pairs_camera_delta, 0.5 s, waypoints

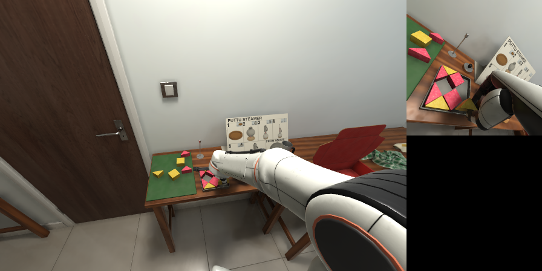R 117 228 784, 16 81 57, 21 -59 78, 6, tips 21 48 176, 22 85 178, 10 64 89, -14 61 79, -31 59 72. Camera 1522, 0 -81 -59

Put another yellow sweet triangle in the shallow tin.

position x=+1 y=+24 z=+17 rotation rx=+0.0 ry=+0.1 rz=+0.0 grip=-6 thumb thumb_x=+1 thumb_y=+9 thumb_z=-2 index index_x=+1 index_y=-8 index_z=-2 middle middle_x=+0 middle_y=+0 middle_z=+0 ring ring_x=+0 ring_y=+0 ring_z=+0 little little_x=+1 little_y=+0 little_z=+0
